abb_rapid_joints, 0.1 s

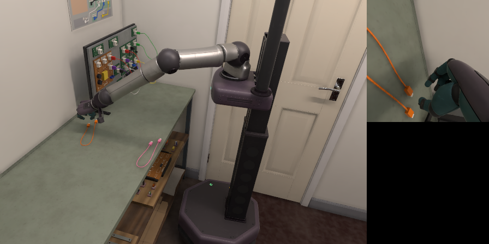R joints -38 89 -40 52 -17 12 33, 768 156 904, 22 -52 -83, 94 33 4, 13, tips 15 27 124, 15 67 125, 6 43 75, -10 40 66, -22 39 60. Torso joints 865. Base. Camera 120 1258 1667, 11 -84 -53, -98 -17 7
MoveAbsJ [-38.3,89.0,-40.5,52.0,-16.6,12.3,32.8], vmax, fine, tool0;
g_MoveTo 13.0;
Set_thumb [14.6,27.0,124.0];
Set_index [15.1,66.6,125.1];
Set_middle [6.4,43.4,74.6];
Set_ring [-10.1,40.1,65.8];
Set_little [-21.7,39.1,59.6];
Set_torso [865.3];
Set_base [0.0,0.0,0.0];

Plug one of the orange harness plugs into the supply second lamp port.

MoveAbsJ [-39.0,90.4,-42.0,50.8,-16.4,13.8,33.9], vmax, fine, tool0;
Set_thumb [14.4,26.7,124.4];
Set_index [14.8,67.0,125.1];
Set_middle [6.3,43.4,74.6];
Set_ring [-10.2,40.1,65.8];
Set_little [-21.5,39.1,59.7];
